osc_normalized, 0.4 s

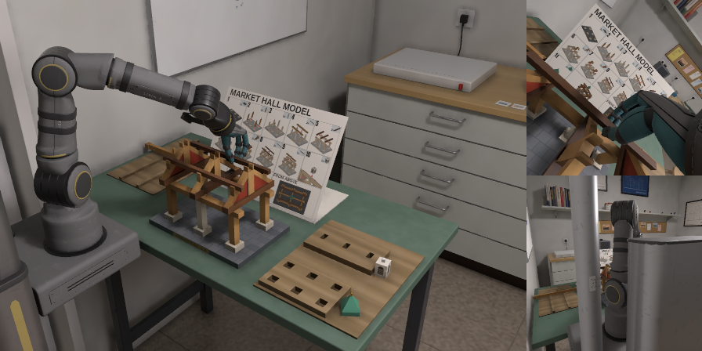R 413 -214 199, 2 4 -100, 100 -4 2, 8, tips 13 29 105, 17 49 105, 4 50 104. Base. Camera -490 -1026 803, 69 55 -48, 62 -78 0

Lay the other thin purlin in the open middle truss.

[0.002, -0.002, -0.022, 0.000, 0.000, 0.000, 1.00, 0.000, 0.000, 0.000, 0.000, 0.000, 0.000, 0.000, 0.000, 0.000, 0.000, 0.000, 0.000]
